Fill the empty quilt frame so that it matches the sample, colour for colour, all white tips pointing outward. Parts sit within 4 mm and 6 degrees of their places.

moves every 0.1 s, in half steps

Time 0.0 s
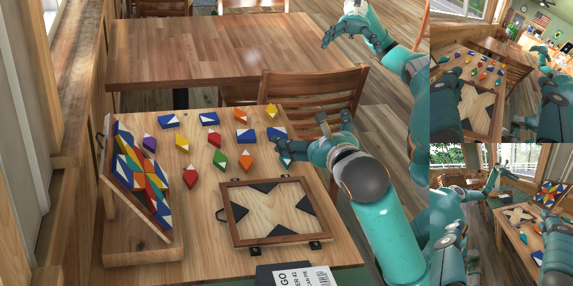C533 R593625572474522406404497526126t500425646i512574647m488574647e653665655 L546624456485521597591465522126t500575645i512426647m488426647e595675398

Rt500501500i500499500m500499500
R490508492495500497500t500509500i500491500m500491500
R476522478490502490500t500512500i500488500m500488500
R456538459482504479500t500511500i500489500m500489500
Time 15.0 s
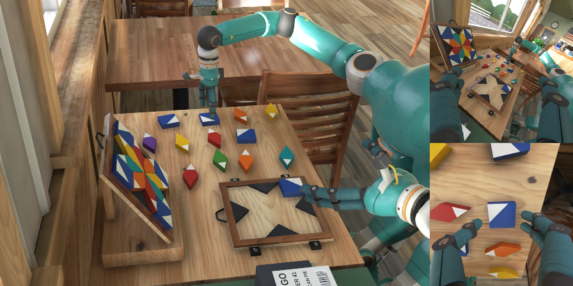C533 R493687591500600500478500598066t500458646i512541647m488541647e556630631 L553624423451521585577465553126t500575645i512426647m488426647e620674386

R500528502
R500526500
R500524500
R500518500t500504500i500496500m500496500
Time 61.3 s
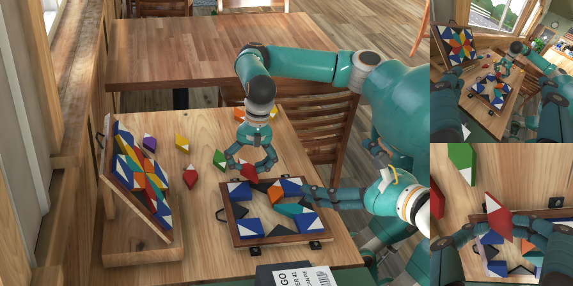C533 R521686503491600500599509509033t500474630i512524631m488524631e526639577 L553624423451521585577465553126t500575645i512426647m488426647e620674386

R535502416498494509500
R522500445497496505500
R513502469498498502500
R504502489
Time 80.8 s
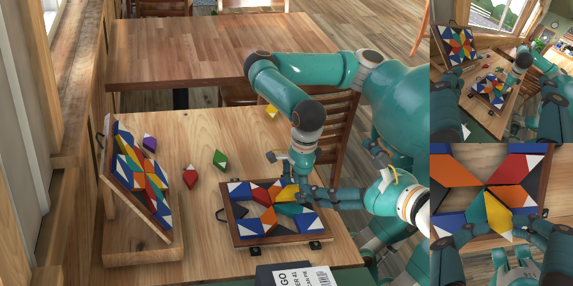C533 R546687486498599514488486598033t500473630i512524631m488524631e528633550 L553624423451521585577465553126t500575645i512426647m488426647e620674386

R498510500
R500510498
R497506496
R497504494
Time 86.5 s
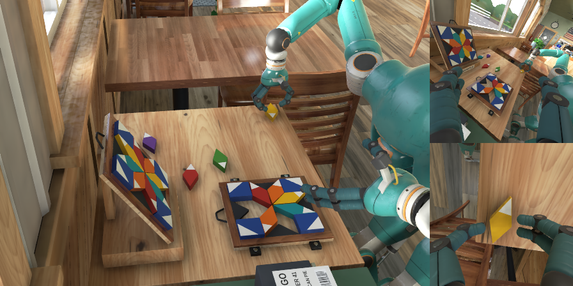C533 R546692601500600500406500465048t500467630i512532631m488532631e603611643 L553624423451521585577465553126t500575645i512426647m488426647e620674386

R500520498
R500516500
R500508500t500504500i500496500m500496500
Ri500495500m500495500
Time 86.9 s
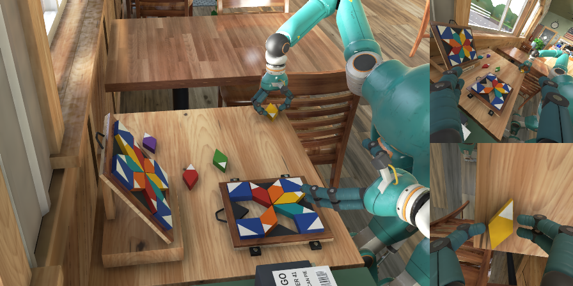C533 R546695601500600500406500465047t500467630i512531631m488531631e601611643 L553624423451521585577465553126t500575645i512426647m488426647e620674386

Ri500495500m500495500
R500500500t500505499i500495500m500495500
Rt500506499i500495500m500495500
Ri500495500m500495500
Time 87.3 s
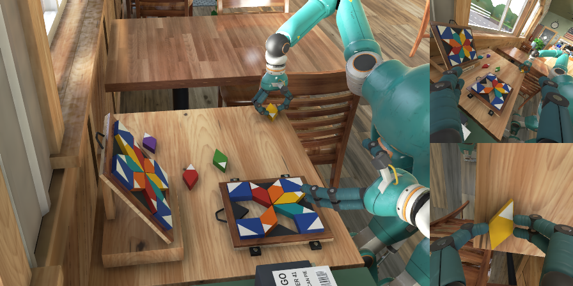C533 R546695601500600500406500465035t500473630i512525631m488525631e601611643 L553624423451521585577465553126t500575645i512426647m488426647e620674386

Rt500499500i500499500m500498500
Rt500500499i500498499m500499499
R500500500t500502498i500498498m500498498
R500484500i500498499m500498499
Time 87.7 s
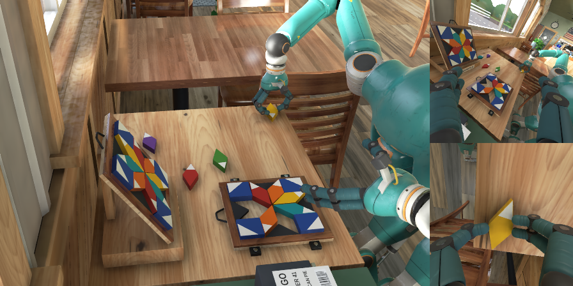C533 R546695601500600500406500465033t500473629i512524630m488524630e601611643 L553625423451521585577465553126t500575645i512426647m488426647e620674386

R499466496500502500500t500504499i500497499m500497499
R494462479500512500500
R487468454500522500500t500505499i500496499m500496499
R478476417500536500500
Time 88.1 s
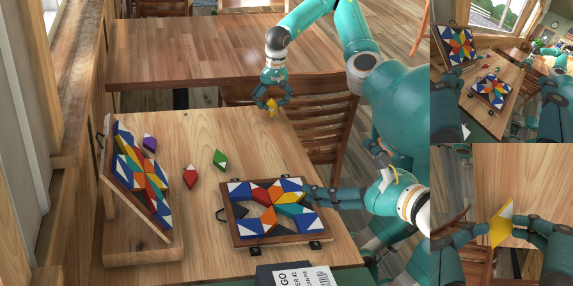C533 R544688596500600500404500473033t500473629i512524630m488524630e599611643 L553624423451521585577465553126t500575645i512426647m488426647e620674386

R473484389500548500500t500506498i500495499m500495499
R471492375500554500500
R468498372500558500500
R467500370500560500500e336576429
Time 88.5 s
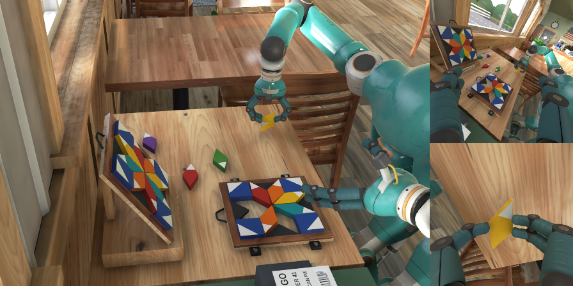C533 R538685569500600501401500512033t500473630i512523631m488523631e567622637 L553624423451521585577465553126t500575645i512426647m488426647e620674386

R467500368498560500500e354562407
R469498365498558500500
R469500367500558500500
R469500367500558500500
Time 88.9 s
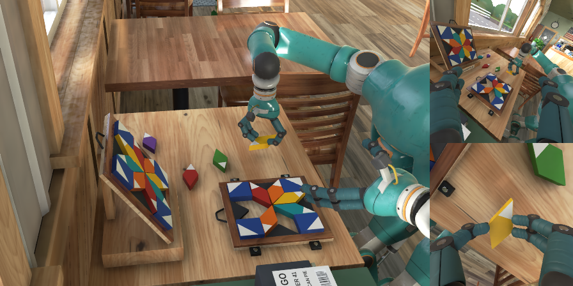C533 R530685536501600501419500558033t500473630i512523631m488523631e539635613 L553624423451521585577465553126t500575645i512426647m488426647e620674386

R469500367498558500500
R469502369498558500500e450512373
R469504369500558500500e464502371
R469504369500558500500
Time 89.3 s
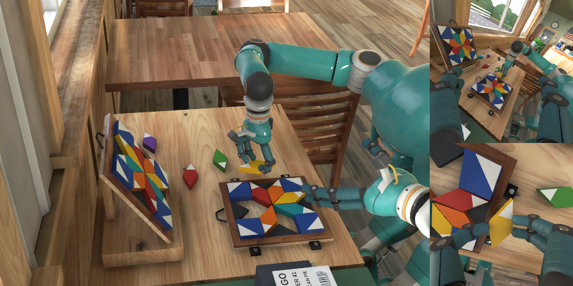C533 R523686507501600501451500587033t500473630i512523631m488523631e527638584 L553624423451521585577465553126t500575645i512426647m488426647e620674386

R470504373498556502500
R473506389498548502500
R479504410498540500500
R485502440498528500500
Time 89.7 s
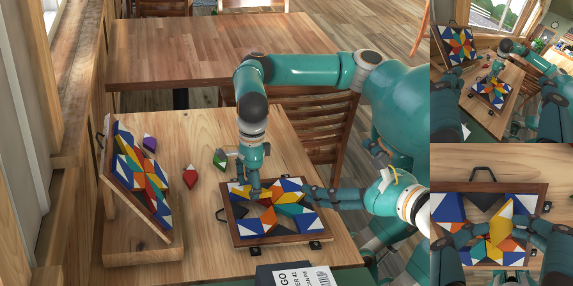C533 R518687485501600501483499599033t500473630i512523631m488523631e526638559 L553625423451521585577465553126t500575645i512426647m488426647e620674386

R492502467498514500500
R495502487498506502500
hold
hold
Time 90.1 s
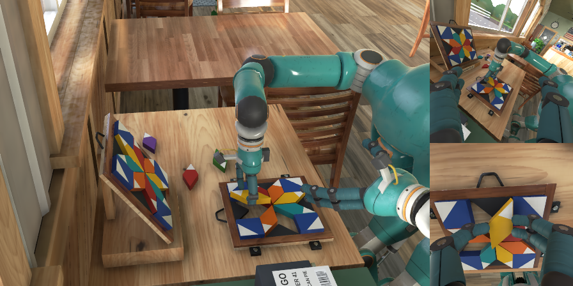C533 R517687482500600500488500599033t500473630i512523631m488523631e527638555 L553624423451521585577465553126t500575645i512426647m488426647e620674386

hold
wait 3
R500502500
R498504500500498498500
R498508500
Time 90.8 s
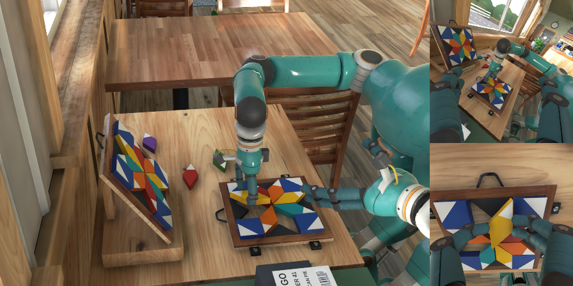C533 R517687482500600500487500599033t500473630i512523631m488523631e527639555 L553624423451521585577465553126t500575645i512426647m488426647e620674386

R500510500500498500500
R502510500
R504510501
R507510505
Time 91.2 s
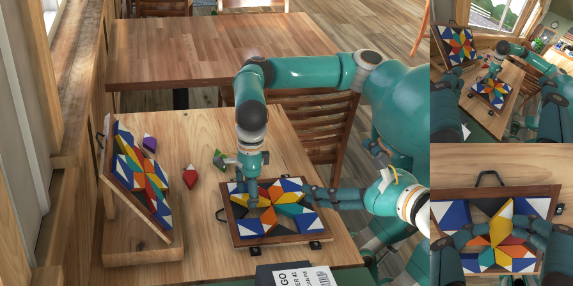C533 R517690482500600500486500599033t500473630i512523631m488523631e527640556 L553624423451521585577465553126t500575645i512426647m488426647e620674386

R505510505
R502510502
R500510500
R498506502
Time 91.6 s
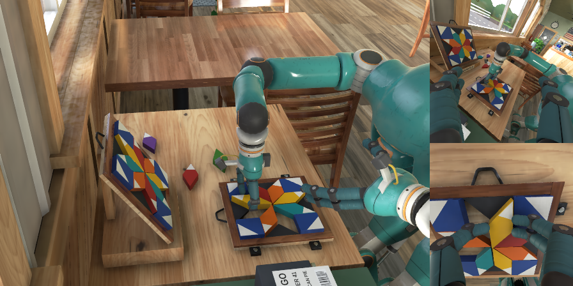C533 R518691483500600500486500599033t500473630i512524631m488523631e526641556 L553624423451521585577465553126t500575645i512426647m488426647e620674386

R500500500
hold
hold
hold
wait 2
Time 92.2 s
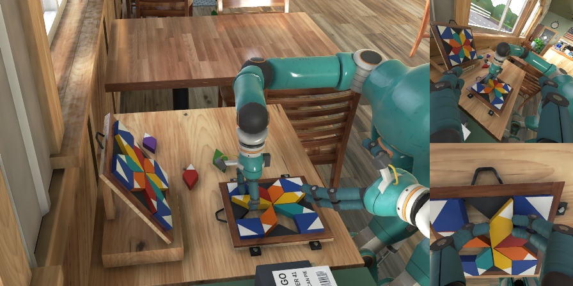C533 R518692483500600500486500599033t500473630i512523631m488523631e526641556 L553624423451521585577465553126t500575645i512426647m488426647e620674386

R500498500t500505498i500496498m500496498
Rt500502499i500498499m500498499
R500496500t500499500i500501500m500501500
R500494500t500498500i500502500m500502500
R500484500t500496500i500504500m500504500
